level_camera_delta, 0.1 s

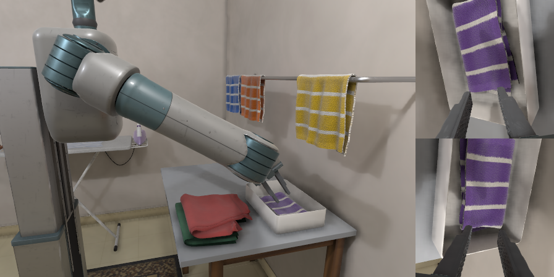R 290 460 920, 55 82 14, 80 -57 20, 43. L 249 461 1084, 55 82 14, -80 57 -20, 43. Base. Camera 1392, 0 24 97, 100 0 0

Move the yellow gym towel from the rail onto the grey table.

R484471494500500499504 L484471493500500499504 B500500500
